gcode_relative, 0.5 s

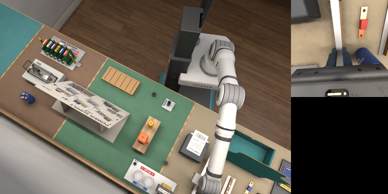R 28 -687 864, 1 -1 -100, 93 -37 1, 15. Base. Camera -249 -671 2080, -5 31 -95, 99 16 0

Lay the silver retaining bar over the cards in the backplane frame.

G91 G1 X-0.2 Y0.5 Z119.8 A0.0 B0.0 C0.0 S0.0
